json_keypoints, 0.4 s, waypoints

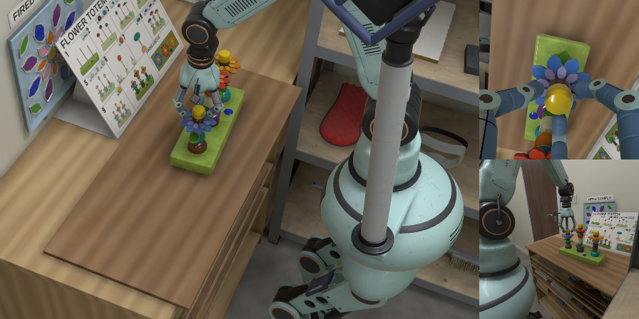R 397 93 185, -1 0 -100, 99 -12 -1, 39, tips 0 -28 146, 24 14 146, -24 14 146. Base. Camera -184 1170 1378, 26 -62 -74, -88 -47 8
{"arm": {"points": [398.3, 93.0, 304.9, 367.8, 96.9, 185.1, 426.9, 90.0, 184.7], "thumb": [0.0, -27.6, 146.0], "index": [24.4, 13.7, 146.3], "middle": [-23.7, 14.1, 146.3]}, "base": [0.0, 0.0, 0.000]}

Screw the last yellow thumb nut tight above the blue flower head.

{"arm": {"points": [398.1, 93.6, 304.7, 377.8, 71.0, 184.9, 417.0, 115.5, 184.5], "thumb": [0.0, -27.7, 146.1], "index": [24.8, 14.3, 146.0], "middle": [-23.6, 14.1, 146.3]}}
